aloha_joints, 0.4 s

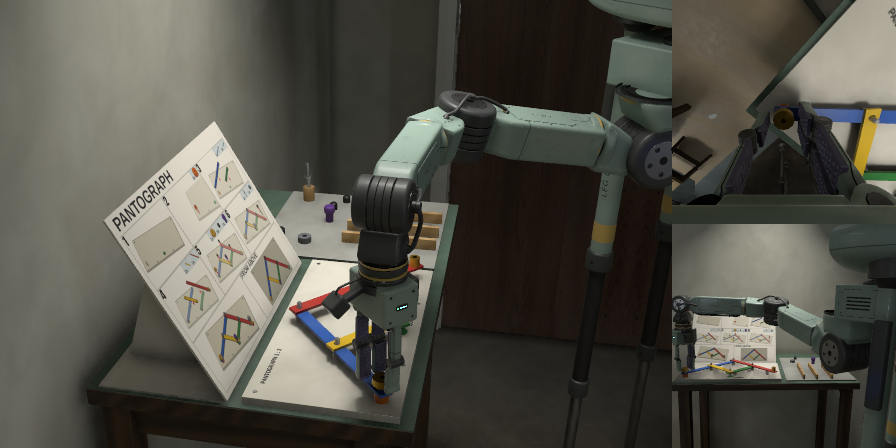R joints 27 103 -96 63 -76 91 41, 867 53 53, -1 0 -100, -10 -99 0, 36. Torso joints 619. Base. Camera 1481 759 706, -55 -72 -42, -79 61 0
[0.472, 1.792, -1.674, 1.100, -1.321, 1.584, 0.722, 0.30, 0.619, 0.000, 0.000, 0.000]

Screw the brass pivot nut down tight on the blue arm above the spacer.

[0.479, 1.764, -1.627, 1.109, -1.367, 1.605, -0.162, 0.30, 0.619, 0.000, 0.000, 0.000]
